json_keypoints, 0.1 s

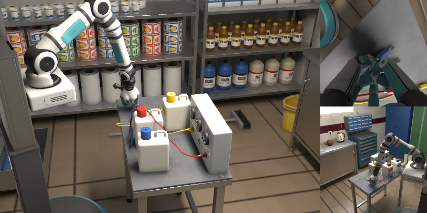R 542 134 17, 15 22 -96, 91 -42 5, 2, tips 0 -4 144, -15 3 116, 6 11 147, -5 9 147, 21 8 90. Base. Camera -238 -1560 1071, 43 75 -49, 87 -50 -1
{"arm": {"points": [524.0, 107.9, 132.6, 532.1, 138.3, 16.3, 551.8, 129.2, 17.4], "thumb": [0.0, -3.7, 143.6], "index": [-15.4, 3.4, 115.9], "middle": [5.7, 11.1, 146.9], "ring": [-5.4, 8.9, 146.5], "little": [20.7, 7.6, 89.8]}, "base": [0.0, 0.0, 0.000]}

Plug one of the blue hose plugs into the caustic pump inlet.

{"arm": {"points": [524.4, 107.6, 133.7, 531.5, 138.3, 17.3, 553.1, 128.4, 18.4], "thumb": [0.0, 15.0, 128.6], "index": [-17.6, 6.3, 112.1], "middle": [-4.9, -7.4, 133.8], "ring": [3.1, -3.7, 137.1], "little": [19.9, 6.7, 93.2]}}
